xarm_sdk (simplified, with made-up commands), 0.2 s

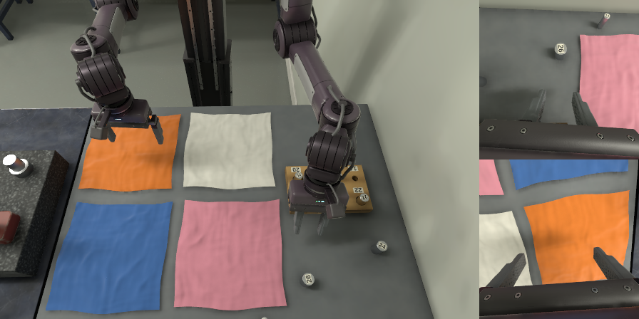R 339 -121 1023, 0 0 -100, 0 -100 0, 110. L 535 300 985, 42 -1 -91, 0 -100 1, 42. Base. Camera 727 151 1626, -49 -2 -87, -5 100 1
right.set_servo_cartesian([339.4, -121.3, 1022.7, 179.9, 0.1, 0.0])
right.set_gripper_position(850)
left.set_servo_cartesian([534.6, 300.4, 985.0, 179.5, -24.6, 0.2])
left.set_gripper_position(325)
base.move(0.0, 0.0, 0.0)

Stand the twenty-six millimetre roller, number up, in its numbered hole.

right.set_servo_cartesian([339.2, -121.5, 1022.6, 179.9, 0.1, 0.0])
left.set_servo_cartesian([574.2, 302.2, 984.9, 179.6, -24.8, 0.1])
